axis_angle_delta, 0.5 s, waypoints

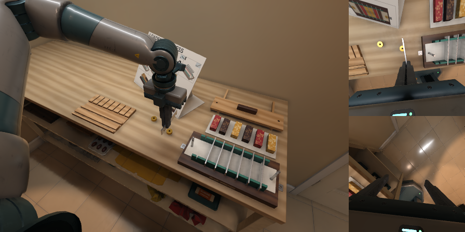R 432 -491 125, 0 0 -100, -87 -49 0, 128. L 500 165 120, 0 1 -100, -18 -98 -1, 3. Base. Camera 132 22 563, 67 20 -72, 29 -96 0

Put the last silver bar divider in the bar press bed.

right position: 0.0 0.0 0.0; rotation: 0.91 -0.42 -0.01 0.1
left position: -3.6 -12.5 0.4; rotation: -0.94 0.31 -0.12 0.5; gripper: 0.0
base: 0.0 0.0 0.0
